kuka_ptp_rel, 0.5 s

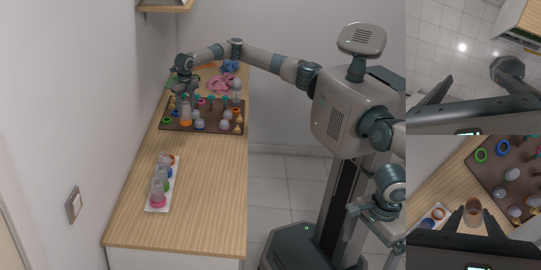R joints 90 71 -85 98 -89 95 -78, 555 -510 176, -1 0 -100, -97 -26 1, 58. L joints 10 104 1 114 108 -94 24, 406 546 292, 0 0 -100, 0 -100 0, 128. Torso joints 741. Base. Camera 1032 979 1111, -29 -77 -57, -94 35 1

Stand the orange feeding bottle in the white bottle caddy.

R: PTP_REL {A1 -0.84, A2 -16.57, A3 -2.03, A4 -11.62, A5 -1.42, A6 -2.69, A7 4.90}
R: GRIP(53.0)
L: PTP_REL {A1 0.28, A2 -0.08, A3 -0.18, A4 0.09, A5 -0.04, A6 -0.08, A7 0.05}
